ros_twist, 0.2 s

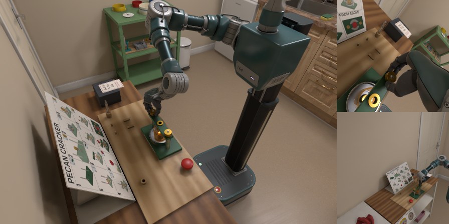R 500 -61 132, 2 1 -100, 30 -95 0, 22, tips 15 28 124, 24 65 125, 6 66 125, -10 41 57, -22 41 52. Base. Camera 728 528 746, -32 -64 -70, -90 44 2

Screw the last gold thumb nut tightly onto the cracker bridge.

twist: {linear: {x: 0.001, y: -0.004, z: 0.000}, angular: {x: 0.00, y: 0.01, z: -1.93}}
gripper: {position: 0.008}
thumb: {thumb_x: 0.000, thumb_y: 0.000, thumb_z: 0.000}
index: {index_x: 0.000, index_y: 0.000, index_z: 0.000}
middle: {middle_x: 0.000, middle_y: 0.000, middle_z: 0.000}
ring: {ring_x: 0.000, ring_y: 0.000, ring_z: 0.000}
little: {little_x: 0.000, little_y: 0.000, little_z: 0.000}
cmd_vel: {linear: {x: 0.000, y: 0.000}, angular: {z: 0.00}}
